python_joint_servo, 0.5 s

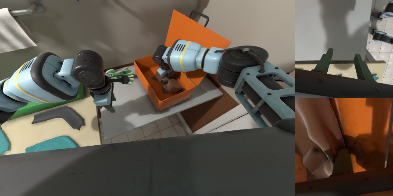R joints 110 14 -108 59 71 -87 29, 640 -218 828, 11 -47 -87, 33 -81 48, 0. L joints 99 36 -75 121 81 -101 -6, 408 127 919, 1 0 -100, -100 -2 -1, 50. Torso joints 415. Base. Head -6 57. Camera 179 -7 1308, 54 -5 -84, -10 -99 0
right.servo_j([1.928, 0.244, -1.883, 1.030, 1.239, -1.524, 0.502])
right.gripper.move(0.000)
left.servo_j([1.732, 0.625, -1.311, 2.113, 1.405, -1.762, -0.109])
left.gripper.move(0.050)
torso.move(0.415)
base.move(0.000, 0.000, 0.000)
head.move(-0.101, 0.999)

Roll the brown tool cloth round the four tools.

right.servo_j([1.937, 0.238, -1.918, 1.026, 1.263, -1.501, 0.508])
